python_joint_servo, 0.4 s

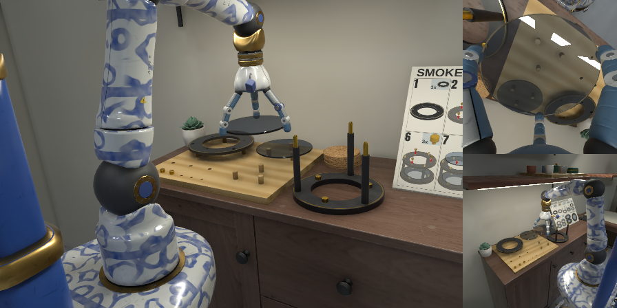R joints 6 9 4 102 0 69 -92, 463 -15 162, 0 1 -100, 0 100 1, 142, tips 0 -87 143, 76 44 143, -74 42 144. Torso joints 406. Base. Camera -363 -544 431, 76 56 -33, 57 -82 -9
arm.servo_j([0.112, 0.153, 0.078, 1.779, -0.006, 1.206, -1.602])
arm.gripper.move(0.142)
arm.move_thumb(0.000, -0.087, 0.143)
arm.move_index(0.076, 0.044, 0.143)
arm.move_middle(-0.074, 0.042, 0.144)
torso.move(0.406)
base.move(0.000, 0.000, 0.000)

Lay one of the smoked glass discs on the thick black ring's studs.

arm.servo_j([0.262, 0.221, -0.007, 1.645, 0.008, 1.276, -1.841])
arm.move_thumb(0.000, -0.065, 0.150)
arm.move_index(0.043, 0.025, 0.152)
arm.move_middle(-0.043, 0.027, 0.152)
